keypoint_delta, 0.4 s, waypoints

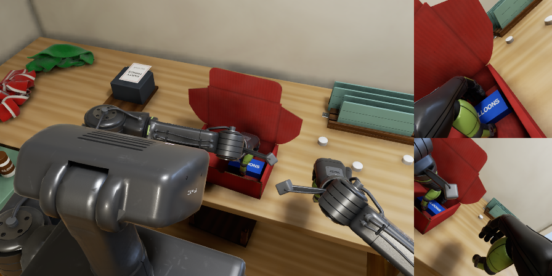R 250 674 500, 6 97 25, 23 -26 94, 35, tips 15 22 124, 21 71 125, 4 72 125, -12 72 121, -28 74 109. L 108 782 678, 4 99 9, -43 10 -90, 60, tips 15 -9 124, 21 -84 125, 4 -84 126, -13 -85 122, -27 -86 110. Base. Camera 1618, -1 71 71, 100 2 0

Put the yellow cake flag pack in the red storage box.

R500500500501499504499501496t500500501m499500500r500499500l500501500 L471434488498501496501500505t500500500i500500500m500500500r500500500l500501500 B500500500
